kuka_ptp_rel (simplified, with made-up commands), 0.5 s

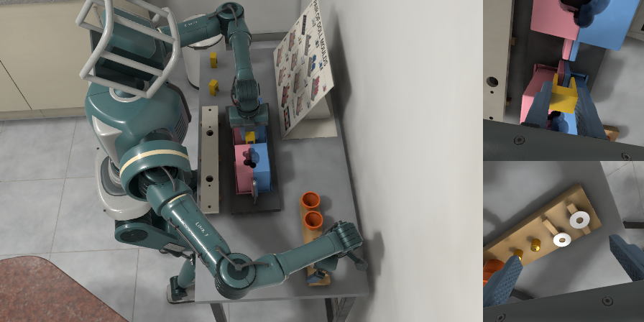R joints 75 69 -87 82 -81 91 -136, 413 -430 63, -26 17 -95, -53 -85 -1, 110. L joints 90 13 -89 111 -90 91 -2, 332 -22 154, 0 0 -100, 98 -19 0, 28. Torso joints 360. Base. Camera 149 -899 1378, 9 54 -84, 97 -24 -5

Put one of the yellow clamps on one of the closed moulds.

L: PTP_REL {A1 -2.89, A2 -0.05, A3 -3.12, A4 -0.22, A5 -4.00, A6 -2.47, A7 -0.07}
L: GRIP(0.8)
